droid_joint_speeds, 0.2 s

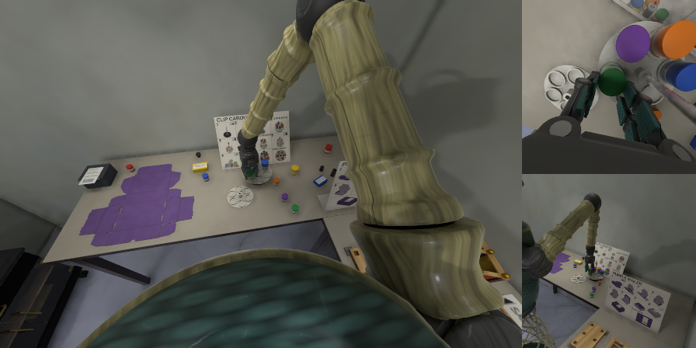R joints 123 1 17 101 -34 -27 31, 725 -75 91, 0 0 -100, 15 -99 0, 41. Torso joints 716. Base. Camera 127 -15 781, 64 -13 -76, -19 -98 0

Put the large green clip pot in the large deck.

[-0.01, 0.00, 0.00, -0.01, 0.00, 0.00, 0.00, 0.54, 0.000, 0.000, 0.000, 0.00]
